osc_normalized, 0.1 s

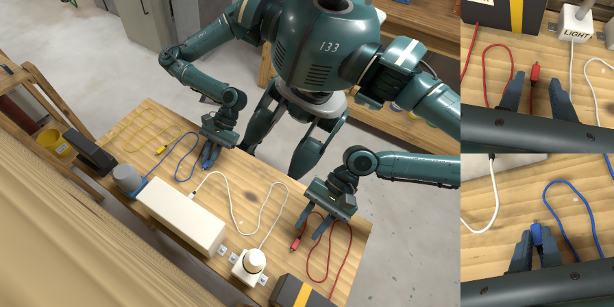R 458 -60 16, 73 13 -68, 17 -99 -1, 15. L 443 280 60, 71 3 -70, 5 -100 1, 36. Camera 690 223 658, -40 -33 -85, -66 75 2

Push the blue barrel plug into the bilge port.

[0.000, 0.000, 0.000, 0.000, 0.000, 0.000, 1.00, 0.000, 0.000, 0.000, 0.000, 0.000, 0.000, 0.35]
